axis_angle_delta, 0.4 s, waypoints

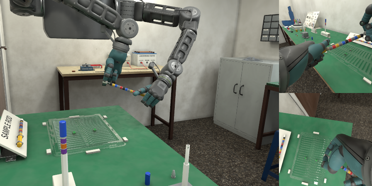R 436 9 157, 56 -46 -69, -74 9 -67, 0, tips 18 36 106, 19 57 108, 6 45 63, -10 43 55. L 485 131 64, -15 -59 -80, -90 42 -14, 0, tips 64 -96 80, 23 -47 56, 5 -45 53, -12 -43 47. Base. Camera 1255 -224 328, -88 40 -23, 41 91 3

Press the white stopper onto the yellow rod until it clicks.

right position: 0.2 0.6 -0.2; rotation: 0.96 0.28 -0.03 0.1; thumb: 0.1 0.6 -0.2; index: 0.1 -0.6 -0.3; middle: 0.0 0.0 0.0; ring: 0.0 0.0 0.0
left position: 0.0 0.0 0.0; thumb: 0.0 0.0 0.0; index: 0.0 -0.3 -0.1; middle: 0.0 -0.3 -0.1; ring: 0.0 -0.3 -0.1
base: 0.0 0.0 0.0
